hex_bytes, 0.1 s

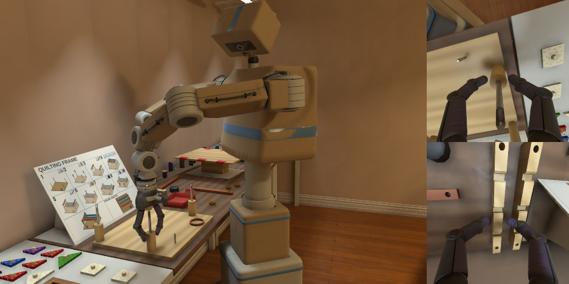R -358 484 1606, -6 98 -16, -37 -17 -91, 31, tips 0 -24 146, 0 23 146. L -212 477 1028, 2 100 -3, -56 -1 -83, 37, tips 0 27 146, 0 -26 146. Base. Camera 548, -1 18 98, 100 3 0

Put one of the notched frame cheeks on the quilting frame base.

800800800800800800BFD800800800800800800806803792800800800B42800800800800800800800800800
